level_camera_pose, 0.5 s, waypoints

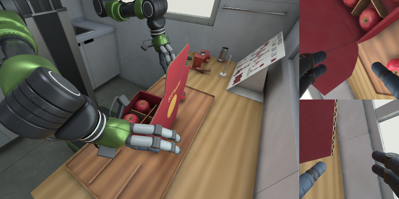R 32 289 164, 91 42 0, 40 -85 -34, 70, tips 0 -44 146, 12 43 147, -12 43 147. L 83 301 529, 32 70 -64, -12 70 71, 69, tips 0 44 146, 12 -42 146, -12 -43 147. Base. Camera 528, 1 67 74, 100 -1 0
R508572291591542500540415466070t500500500i500500500m500500500 L521575382532570436488570571069t500500500i500500500m500500500 B500500500

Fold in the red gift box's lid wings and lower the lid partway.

R508572291591542500540415465070t500500499i500501500m500501500 L531569393541554427463583541069m500501500
